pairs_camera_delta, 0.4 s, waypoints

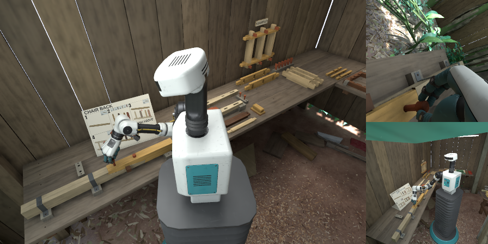R -379 200 1143, -21 66 72, -45 59 -67, 11, tips 15 33 124, 24 59 125, 6 60 125, -10 43 56, -22 42 51. Base. Camera 1019, -6 -76 -65

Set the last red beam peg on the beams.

position x=+2 y=+2 z=+0 rotation rx=+0.0 ry=+0.1 rz=-0.1 grip=-11 thumb thumb_x=+2 thumb_y=+18 thumb_z=-7 index index_x=-2 index_y=-10 index_z=-4 middle middle_x=-1 middle_y=-9 middle_z=-4 ring ring_x=+0 ring_y=+0 ring_z=+0 little little_x=+0 little_y=+0 little_z=+0 | base forward=+0 left=+0 turn_left=+0.0
